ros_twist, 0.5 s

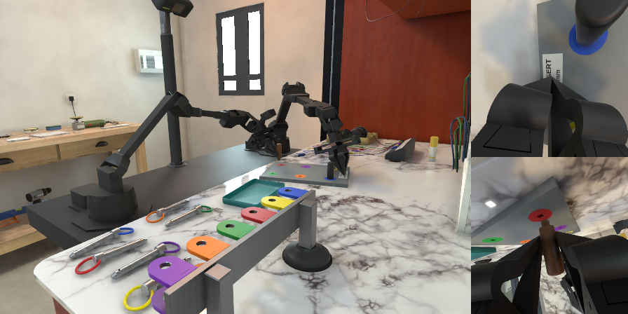R 287 86 57, 79 1 -61, 3 100 5, 19. L 538 78 24, 36 -13 -92, -93 2 -37, 0. Camera 835 -868 312, -60 76 -24, 79 62 -3

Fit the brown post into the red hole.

right_twist: {linear: {x: 0.022, y: -0.013, z: -0.024}, angular: {x: -0.12, y: -0.03, z: 0.06}}
right_gripper: {position: 0.008}
left_twist: {linear: {x: 0.000, y: 0.000, z: 0.000}, angular: {x: 0.00, y: 0.00, z: 0.00}}
left_gripper: {position: 0.000}
